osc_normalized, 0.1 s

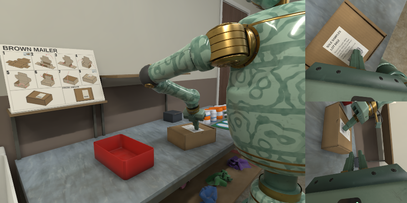R 381 -155 166, 72 67 -19, 13 14 98, 14. L 445 5 98, 21 -38 -90, -88 -48 0, 0. Base. Camera -324 652 422, 89 -43 -17, -44 -90 -2

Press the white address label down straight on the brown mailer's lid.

[0.000, 0.000, 0.000, 0.000, 0.000, 0.000, 0.03, 0.005, 0.033, 0.073, 0.000, 0.000, 0.000, 1.00, 0.000, 0.000, 0.000]
